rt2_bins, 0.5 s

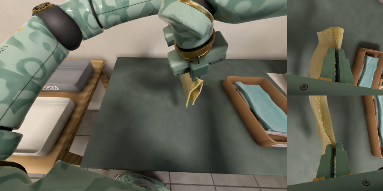R 472 -78 1029, 36 -38 -85, 19 -86 47, 5. L 640 -44 1028, 42 -36 -83, 19 -86 47, 4. Base. Head 14 52. Camera 194 19 1242, 60 15 -78, 25 -97 0

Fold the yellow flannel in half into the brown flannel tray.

0 128 128 128 128 128 128 247 128 128 128 128 128 128 251 128 128 128 128 128
